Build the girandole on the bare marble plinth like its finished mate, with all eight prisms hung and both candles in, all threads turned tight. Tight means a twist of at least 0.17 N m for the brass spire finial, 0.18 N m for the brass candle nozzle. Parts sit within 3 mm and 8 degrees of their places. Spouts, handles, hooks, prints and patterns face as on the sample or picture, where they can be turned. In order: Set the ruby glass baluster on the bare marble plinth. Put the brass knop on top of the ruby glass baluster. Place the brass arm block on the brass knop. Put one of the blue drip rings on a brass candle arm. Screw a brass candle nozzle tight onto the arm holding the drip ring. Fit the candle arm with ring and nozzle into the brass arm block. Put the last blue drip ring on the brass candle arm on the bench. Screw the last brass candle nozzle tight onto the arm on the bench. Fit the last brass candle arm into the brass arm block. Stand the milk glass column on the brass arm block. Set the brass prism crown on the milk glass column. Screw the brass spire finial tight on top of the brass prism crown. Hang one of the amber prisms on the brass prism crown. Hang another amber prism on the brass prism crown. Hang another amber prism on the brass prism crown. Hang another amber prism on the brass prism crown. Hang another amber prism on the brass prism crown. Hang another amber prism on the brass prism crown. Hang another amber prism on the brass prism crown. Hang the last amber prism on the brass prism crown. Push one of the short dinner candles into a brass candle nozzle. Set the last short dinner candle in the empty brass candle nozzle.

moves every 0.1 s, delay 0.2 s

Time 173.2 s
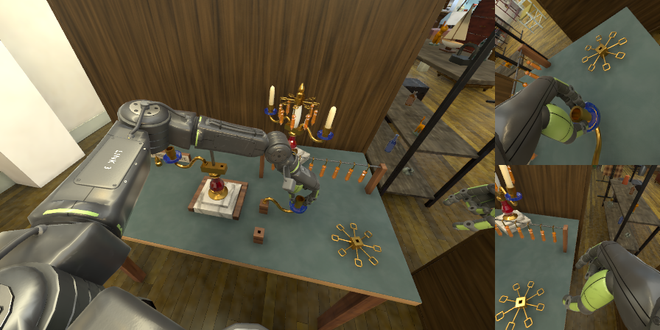C542 R618594311455587521541499591034t515513624i516580626m506543574r490540566l479539559e628567203 L540622342494600501400494497021t515471624i524436625m507434624r490458556l478458551e446551334 E524542

L499499500501485500500t500501500i500499500m500499500
L499499499502475500500t500503500i500497500m501497500
L498499498502468500500t500504500i500497500m500497500e504501500
L499499499502464500500e506513501
L500499500503461499500t500501500
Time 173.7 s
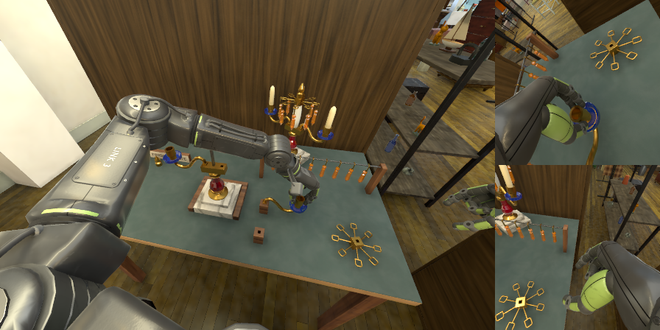C542 R618594311455587521541499591034t515513624i516580626m506543574r490540566l479539559e628567203 L540622342494600501405494470026t515473624i524433626m507431625r490458556l478458551e447549334 E524542

L500499500503455499500i499500500
L500499499503448499500m500501500
L501499499504445499500e545507496
L501499500504445500500i500498500r500501502l500501501
L500499500504446500500t500501501r501503503e549510489
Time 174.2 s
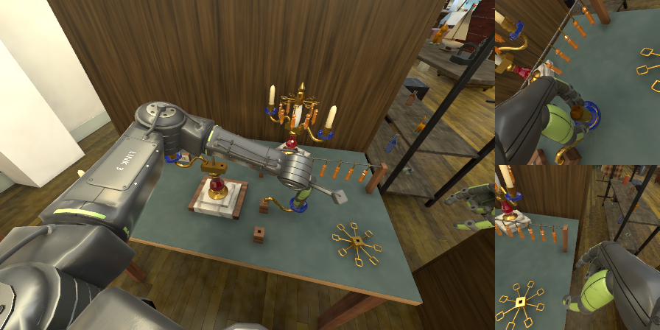C542 R618593311455587521541499591034t515513624i516580626m506543574r490540566l479539559e628566204 L540621342494600501459498409029t515475624i524432626m506430625r490458556l478458551e461553333 E524542

L499500499503446500500r500502506l501502505
L499500499503445500500t500501501m500499501l501501504e546508483
L499500499503447500500t500501500r500500503l501502504e543498481
L500498500504457499500r500500502l500501504e532507484
L500497500503469499500r500500502l500500504
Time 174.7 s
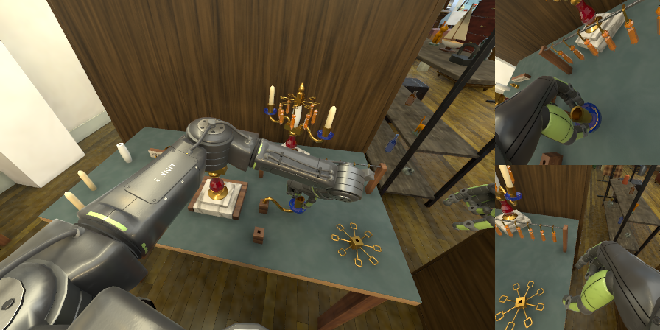C542 R618593311455587521541499591034t515513624i516580626m506543574r490540566l479539559e628567204 L540622342494600501556504417031t515476625i524430626m506430625r490460562l478460555e485557326 E524542

L498500499501483500500r500500502
Lr500500502
Lr500500502
hold
Lt501495500i500506500m500506500
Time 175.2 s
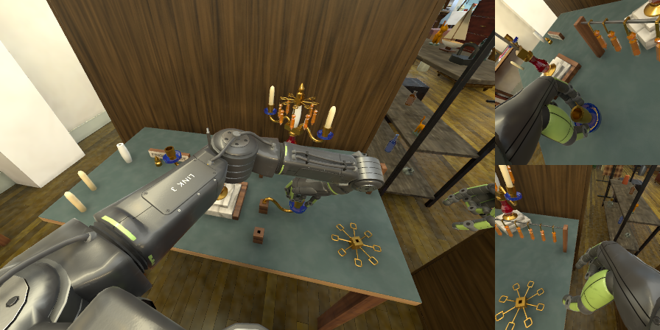C542 R618594311455587521541499591034t515513624i516580626m506543574r490540566l479539559e628567204 L540622342494600502583506445032t514476624i524430626m506429626r490460565l478461559e490561323 E524542

L499500500500501500500
L498500500499505500500i500506500m500506500
L498499499499515500500t500496500i500501499m500501499e492492505
L499499499498527500500t500497499i500503499m500503499e486483509
Re500500501 L499499499497540500500t500491498i499505499m500505498r500499498l501500498
L498499499496550501500t500487496i499508498m500508497r500500497
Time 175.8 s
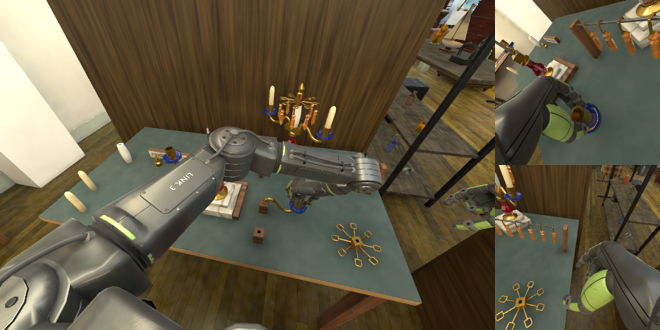C542 R618593311455587521541499591034t515513624i516580626m506543574r490540566l479539559e628567204 L540622342494600502573506432024t516473625i524434625m506434626r490460566l478461559e487557325 E524542

L498499499496553501500i499507498l501500497e458490516
L498500499496554500500t500487496r500500497
L498499499496554500500r500500497l501500498
L497499499497554500500l501500498e454492508
L497499499496554500500r500500497l500500498
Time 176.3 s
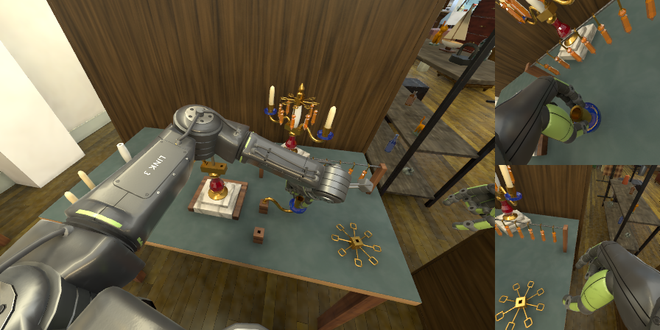C542 R618594311455587521541499591034t515513624i516580626m506543574r490540566l479539559e628567204 L540622342493600501487500401020t516471624i524436625m507435625r490460562l479461556e465551332 E524542

L498499500496552500500
L498499501497545500500r500499497l500500498e475495500
L498499501497537500500
L498499501497533500500
L498499501497531500500r500499499l500499499
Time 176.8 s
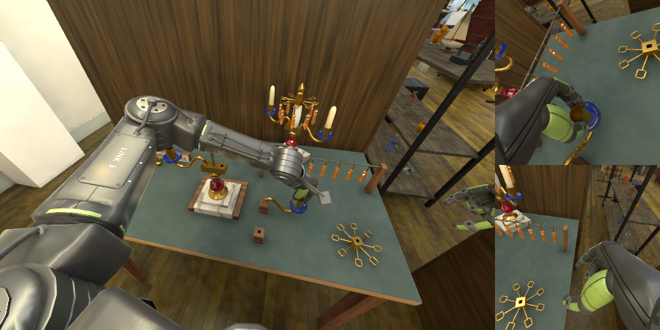C542 R618593311455587521541499591034t515513624i516580626m506543574r490540566l479539559e629567203 L540621342493600502413495451020t516471624i524436625m507434625r490460558l479460553e448547333 E524542

L498499501498529500500
L499499501499519500500
L499499501t499488497r499499499l500499499
L499499500500501500500
hold
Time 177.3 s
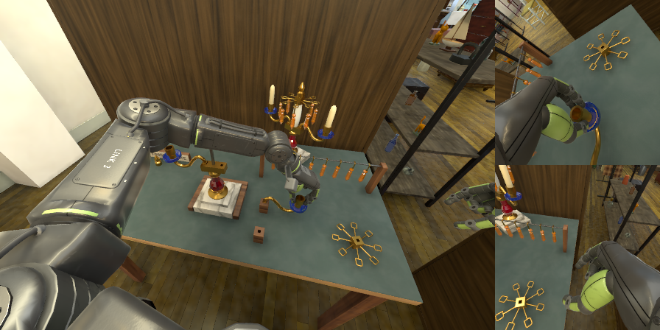C542 R618593311455587521541499591034t515513624i516580626m506543574r490540566l479539559e628567203 L540621342493600501400494496020t516471624i524436625m507435625r490458557l478459552e446551334 E524542

Lt500490497i499505499m500506498r500499499
Lt500496499i500502499m500502499r500499500
L498498500500497500500t500501500i500499500m500499500r500501500
L498498500501487500500t500503500i500497500m500497500r500501501
L499499499502476500500t500504500i500496500m500496500
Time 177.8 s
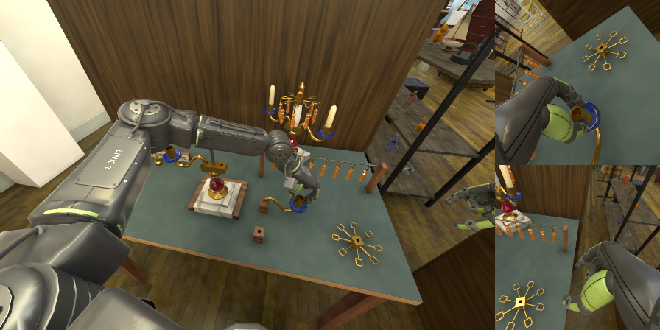C542 R618593311455587521541499591034t515513624i516580626m506543574r490540566l479539559e628567203 L540621342493600501400494494022t515472624i525435625m507433625r490458556l478459551e446551334 E524542

L499500498502469500500e504497500
L499499498502465499500e506510501
L500499499503461499500i500499500r500500501l500501501
L501499500503455499500t500501500r500500502
L501499500504449499500i499499500r500501504l500501501
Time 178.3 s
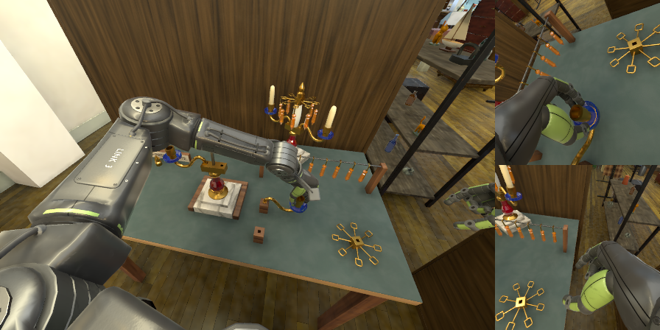C542 R618593311455587521541499591034t515513624i516580626m506543574r490540566l479539559e629567204 L540622342493600501420495440030t515475624i525431625m507429626r490458557l478459552e449551334 E524542

L500499500504446499500r500501504l501501505
L500499499504445499500r500500504e547507493
L500499499504446500500r500500504
L500499500504446500500l500500502
L499500499503445500500r500500502l500500502e547507483
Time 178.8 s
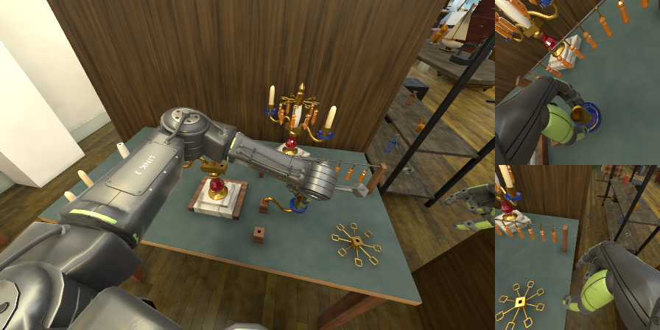C542 R618593311455587521541499591034t515513624i516580626m506543574r490540566l479539559e628567204 L540622342494600502506502400031t515476624i524430625m507429626r490459563l479461557e471556331 E524542

L499500499503447500500r500500502e544499481
L500498500503456499500
L499498499502468499500l501500501e522516488
L498499499501482500500
hold
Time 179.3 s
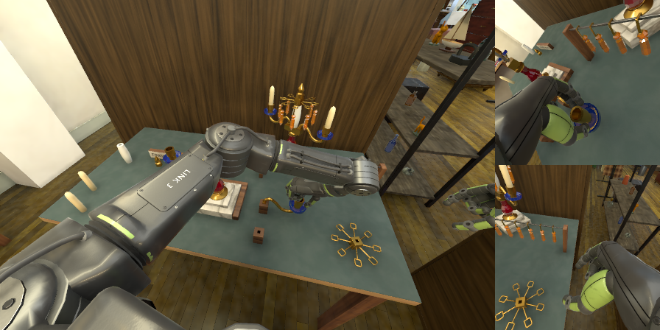C542 R618594312455587521541499591034t515513624i516580626m506543574r490540566l479539559e628567204 L540622342494600502580506440031t515476624i524430625m507429626r490459566l479461559e489561323 E524542

hold
hold
L499499500500501500500t500496500i500504500m500506500
L499500500500504500500
L499499500499514500500i500504500m500506499e495491504
L498499499498526500500t500497500i500504500m500500499e486483509
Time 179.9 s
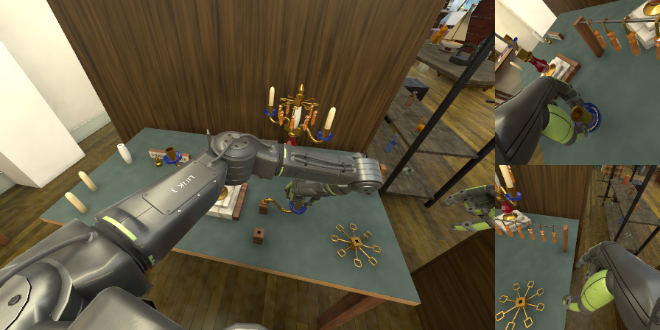C542 R618594311455587521541499591034t515513624i516580626m506543574r490540566l479539559e628567203 L540623342493600502582506444027t515474624i524432625m507432626r490459566l479461559e490562323 E524542

L498499499497539500500t500502500i500504500
L498499499496549501500i500502500e467483515
L498498499496553501500t500495499m499504499
L498499498496554500500t500489498i499504499m499506499r500500497l500500498
L498499499496554500500t501485497i499506498m499507498
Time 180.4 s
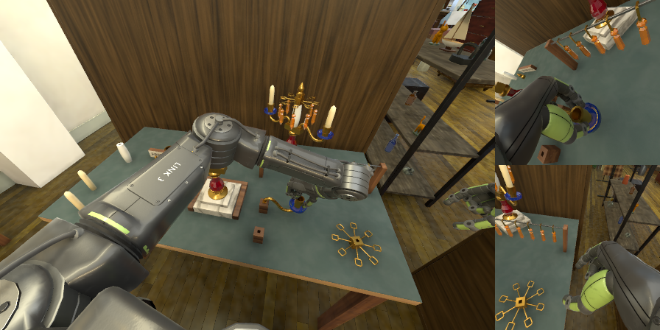C542 R618593311455587521541499591034t515513624i516580626m506543574r490540566l479539559e628567204 L540622342493600501530503405025t515474624i524435626m507433625r490459566l479461559e475553330 E524542

L498499499496554500500i499507498m500506498r500500497l501500497e455493508
L498499500496554500500t500487497i499509498m500507498r500500497
L498499500496553500500l501500498e460497503
L498499500497545500500r500500497l500500498
L498500500497538500500r500500497l500500498
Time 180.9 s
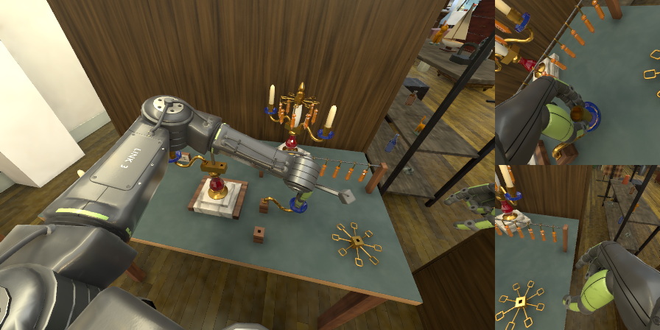C542 R618593311455587521541499591034t515513624i516580626m506543574r490540566l479539559e628566204 L540621342493600501434496425020t516471624i524435626m506435625r490459562l479461556e452548334 E524542

L498500501497534500500
L498500501497532500500t499487496r500499497l500499498
L498500501498529500500
L499500501498519499500
L499499501499508499500r499499499l500499499e500502500
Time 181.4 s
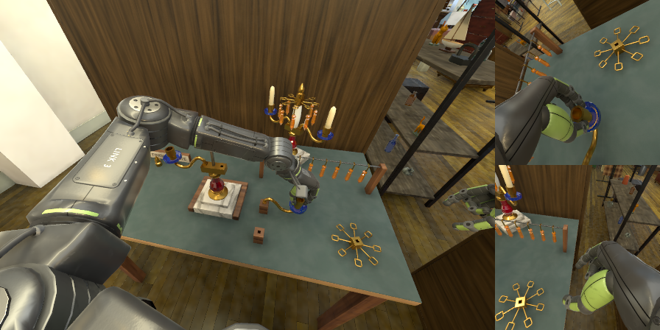C542 R618594311455587521541499591034t515513624i516580626m506543574r490540566l479539559e628567203 L540622342493600502401493484020t516471624i524436626m506436625r490459558l479460553e446551334 E524542

L498499500t499489497i499507498r499499499l500499499
Lt499492498i499506498m500505498l500499499
Lt500493498i499505498r500499499
L499499500500499500500t500497499i499502499m500502499
L499499500500497500500t500501500i500499500m500499500r500500501l500500501
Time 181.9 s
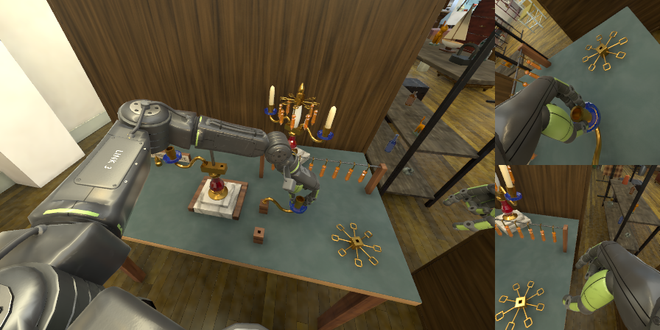C542 R618594311455587521541499591034t515513624i516580626m506543574r490540566l479539559e628567203 L540622342494600501400494496021t515471624i524436626m506435625r490458557l478458551e446551334 E524542

L499499500501488500500t500502500i500497500m500497500r500501501
L499499499502478500500t500504500i500496500m500496500
L499499498502470500500t500505500i500494500m500495500r500500502l500500501e505495500
L499499498502465500500t500503500r500500504l501503503
L500499499502461499500i500498500m500499500r500501503l501501503
